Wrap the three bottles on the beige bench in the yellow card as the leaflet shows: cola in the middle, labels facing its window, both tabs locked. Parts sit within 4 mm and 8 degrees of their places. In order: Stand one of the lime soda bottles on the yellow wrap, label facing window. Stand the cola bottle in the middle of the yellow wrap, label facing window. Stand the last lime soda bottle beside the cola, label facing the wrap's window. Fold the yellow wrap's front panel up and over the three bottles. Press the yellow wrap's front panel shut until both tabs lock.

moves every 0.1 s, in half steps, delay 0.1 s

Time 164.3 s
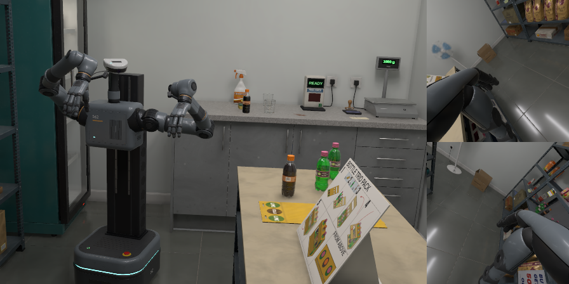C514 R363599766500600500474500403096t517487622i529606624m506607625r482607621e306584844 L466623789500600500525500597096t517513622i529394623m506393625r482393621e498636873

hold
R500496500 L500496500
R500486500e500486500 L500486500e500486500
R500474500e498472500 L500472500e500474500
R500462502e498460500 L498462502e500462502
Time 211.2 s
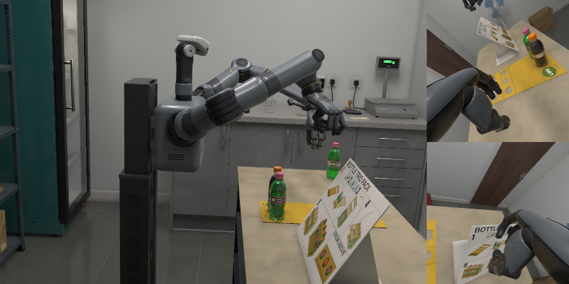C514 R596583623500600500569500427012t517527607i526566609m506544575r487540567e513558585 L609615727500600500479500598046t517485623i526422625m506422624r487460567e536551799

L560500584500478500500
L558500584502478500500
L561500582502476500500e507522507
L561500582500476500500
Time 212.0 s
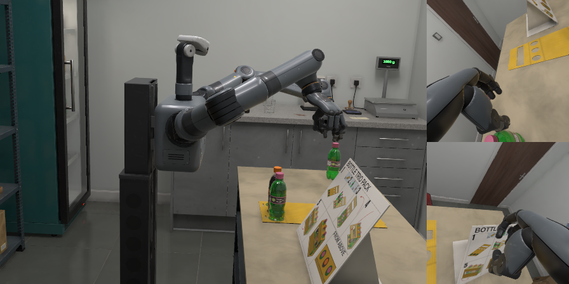C514 R596583623500600500569500427012t517527607i526566609m506544575r487540567e513558585 L636615763500600500448500585046t517485623i526422625m506422624r487460567e540560800

L550502567500482498500
L535500552502486498500
L523500532502492500500
L511500515500496500500
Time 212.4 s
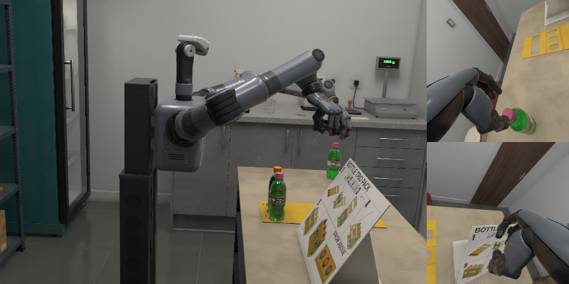C514 R596583623500600500569500427012t517527607i526566609m506544575r487540567e513558585 L646615776500600500438500578046t517485623i526422625m506422624r487460567e546565797

hold
hold
hold
L496510502502500498500
L491524505
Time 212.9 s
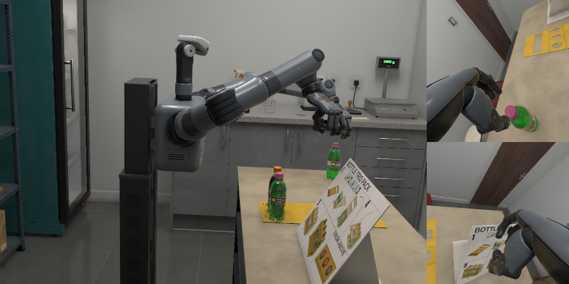C514 R596583623500600500569500427012t517527607i526566609m506544575r487540567e513558585 L647616777500600500437500578046t517485623i526422625m506422624r487460567e547566796

L491534505
L494536503t500497500i500502500m500503500
L498532502t500491500i499508500m500508500
L500524500t500488500i499512500m500512500
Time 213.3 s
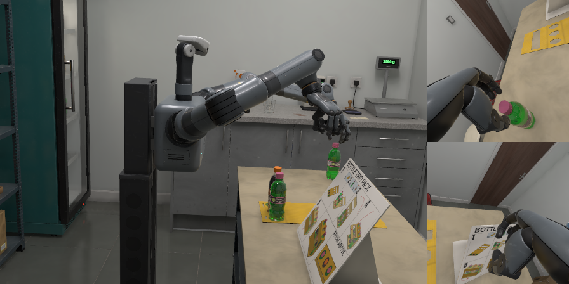C514 R596583623500600500569500427012t517527607i526566609m506544575r487540567e513558585 L645622778501600501437500578045t517484623i526422625m506422624r487460567e545568798

L500514498t500490500i499512500m500512500
L498508498t500491500m500505500
Lt500499501i500502500m500505500
Lt501496499i500503499m500503499
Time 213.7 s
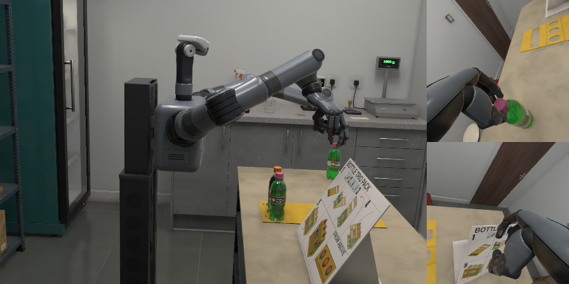C514 R596583623500600500569500427012t517527607i526566609m506544575r487540567e513558585 L645626778501600501437500578022t517473623i525434625m506435625r487460567e545569799

L500502502t502483494i499510497m500509496r500500498
Lt504470488i499516495m500514493r500500497
Lt504468487i499517494m500515493r500500497
Lt504468487i498519494m500517493r500500497
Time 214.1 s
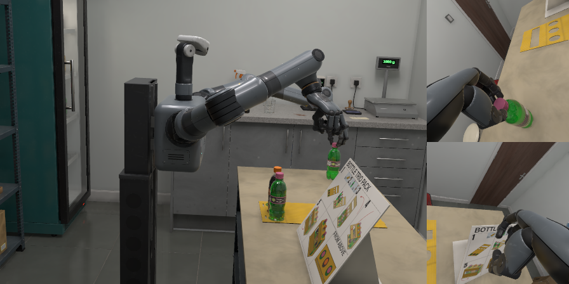C514 R596583623500600500569500427012t517527607i526566609m506544575r487540567e513558585 L645626778501600501437500578019t517471623i525435624m506436624r487460565e545569799

Li498519493r500500497
Lm500516493r500500497
Lt503469487i499518494m500515493r500500497
Lt503470488i499517495m500514494r500500497
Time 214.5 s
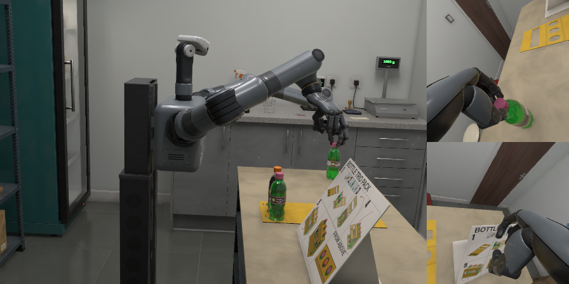C514 R596583623500600500569500427012t517527607i526566609m506544575r487540567e513558585 L645626778501600501437500578018t517471623i525436624m506437624r487460561e545569799

Lt503472489i499516495
Lt503473490m500513495r500499498
L500500500t503475491i499515495m500512495
L500492500t503476491i499514495r500499499
L500484500498500502500t503477492r500499499
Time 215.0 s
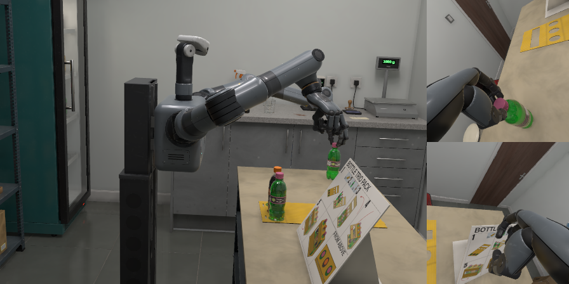C514 R596583623500600500569500427012t517527607i526566609m506544575r487540567e513558585 L645626778501600501437500578019t517471623i525435625m506437624r487459557e545569799

L498476498498504502500m500511495r500498499
L493474491500510500500i499513496
L487478485500518500500
L482486478500526500500t503476492i499514496
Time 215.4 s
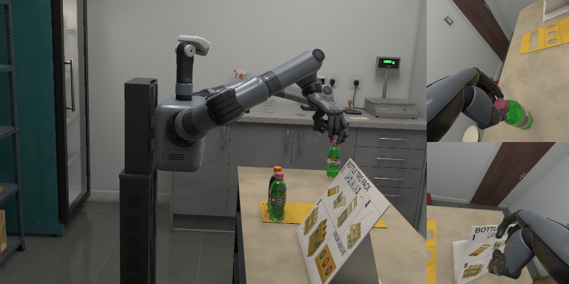C514 R597583623500600500569500427012t517527607i526566609m506544575r487540567e513558585 L645622778500600500440500580019t517472623i525435625m506437624r486457556e546568798

L475494470500532500500
L466496461500536500500
L458496452500536500500e494484501
L453496443500536500500e492480501
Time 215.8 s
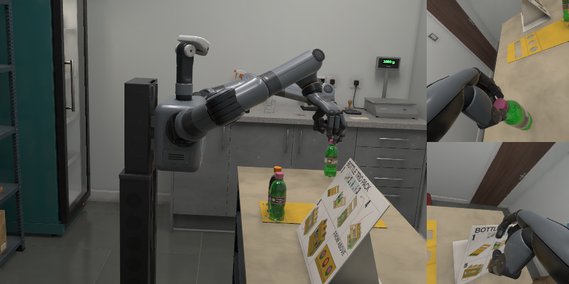C514 R597583623500600500569500427012t517527607i526566609m506544575r487540567e513558585 L639621771500600500459500591019t517472623i525435625m506437624r486457556e546568798

L449496439500538500500
L448496437500538500500
L448498437500538502500t503477492i499513495
L446498437500538502500
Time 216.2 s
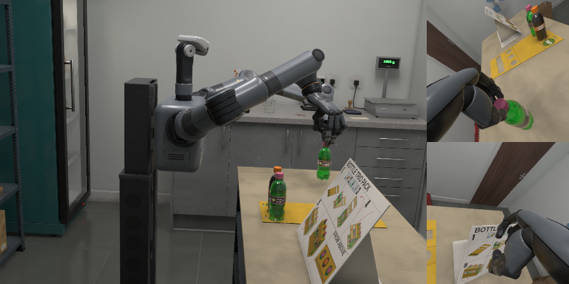C514 R596583623500600500569500427012t517527607i526566609m506544575r487540567e513558585 L629621759501600501486500599019t517472623i525435625m506437624r486457556e544564798

L446496437498538500500
L446496437498536500500t503475491i499514495
L446498437500536502500t504473490i499515495m500512494
L448498437500538502500m500513495
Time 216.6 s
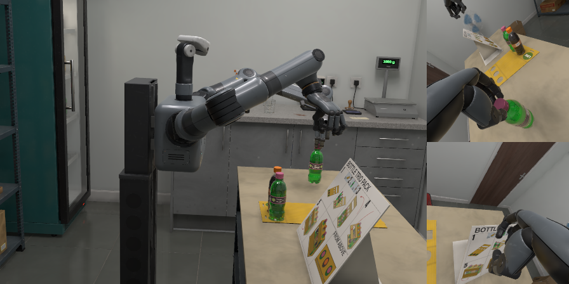C514 R596583623500600500569500427012t517527607i526566609m506544575r487540567e513558585 L617621745500600500514500599019t517472623i525435624m506437624r486457556e543562798

L448498437500538500500e508486483
L448498437500536500500
L446496437500536500500
L446498437500538502500
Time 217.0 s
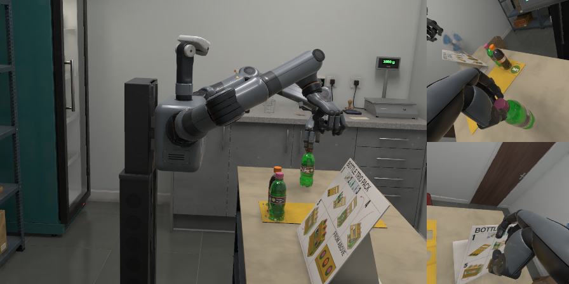C514 R596583623500600500569500427012t517527607i526566609m506544575r487540567e513558585 L606621732500600500541499591019t517472623i525435624m506437625r486457556e545560795

L448498437500538502500
L448498437500538500500
L448498437498538500500t503474491m500512495
L446498437500536500500
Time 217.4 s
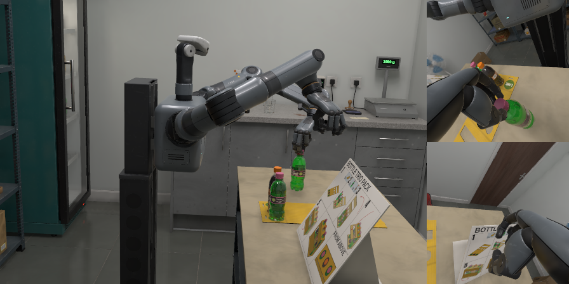C514 R596583623500600500569500427012t517527607i526566609m506544575r487540567e513558585 L594621718500600501565499576019t517472623i525435624m506437625r486457556e548559789

L446498437500536500500e518490459
L448496437500538500500e518490454
L449498439500538502500t503475491i499514496e519494452
L451498441500536502500
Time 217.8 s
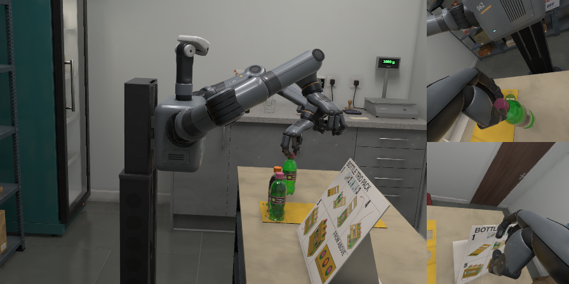C514 R596583623500600500569500427012t517527607i526566609m506544575r487540567e513558585 L582621705500600501584499555019t517472623i525435624m506437625r486457556e552557781

L455498448498536500500
L460498454498536500500
L466500461500538500500t503477492i499513496m500511495
L473502469500536500500
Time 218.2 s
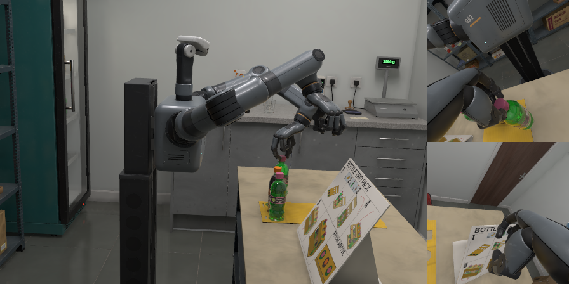C514 R596583623500600500569500427012t517527607i526566609m506544575r487540567e513558585 L573621693500600500595500530019t517472623i525435625m506437625r486457556e555557770

L480504476500532500500
L488502483500526500500m500510495
L493502491500518500500
L494504497500510500500
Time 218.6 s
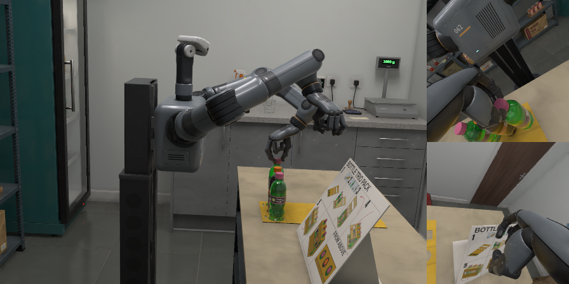C514 R596583623500600500569500427012t517527607i526566609m506544575r487540567e513558585 L568622688500600500600500506019t517472623i525435625m506437625r486457556e557558762

L496502498500504500500
hold
Lt503476491i499514495m500511495
hold
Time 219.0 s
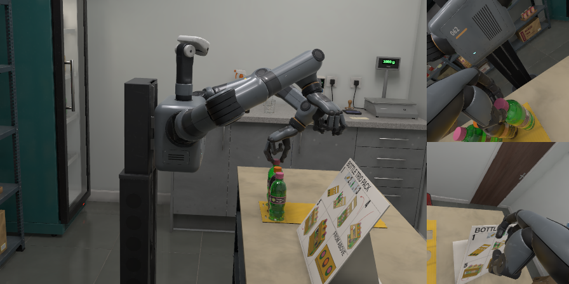C514 R596583623500600500569500427012t517527607i526566609m506544575r487540567e513558585 L567622687500600500600500501019t517472623i525435625m506437624r486457556e558558760

hold
L498500500t503475491m500512495
hold
L496502498t503474491i499515495
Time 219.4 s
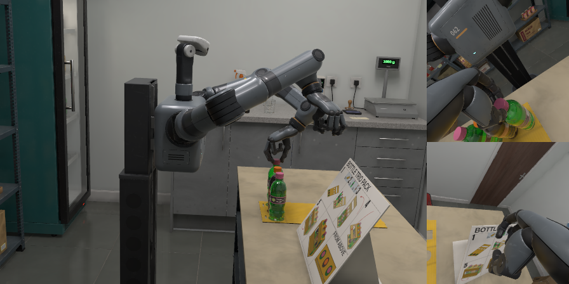C514 R596583623500600500569500427012t517527607i526566609m506544575r487540567e513558585 L567622687500600500600500502019t517472623i525435625m506437624r486457556e558558760

L496504498
L496504498
L498504498
L498506498
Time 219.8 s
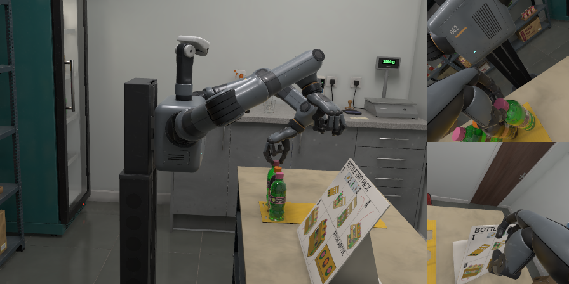C514 R596583623500600500569500427012t517527607i526566609m506544575r487540567e513558585 L567624686500600500600500502019t517472623i525435625m506437624r486457556e558558760

L498506500
L500506500
L500504500t502480494i499511497m500509497
Lt501493498i500504499m500503499
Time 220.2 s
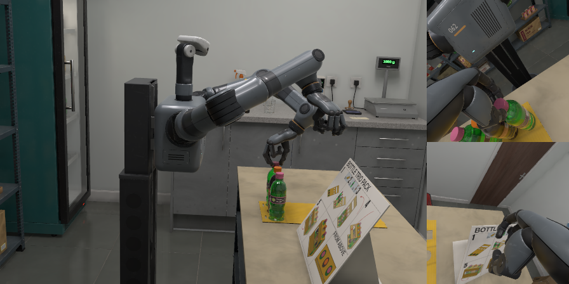C514 R596583623500600500569500427012t517527607i526566609m506544575r487540567e513558585 L567625686500600500600500502019t517472623i525435625m506437624r486457556e558559759

Lt500501500i500499500m500499500
L500504502t500501500i500499500m500499500
Lt500501500i500498500m500498500
Lt500501500i500497500m500498500
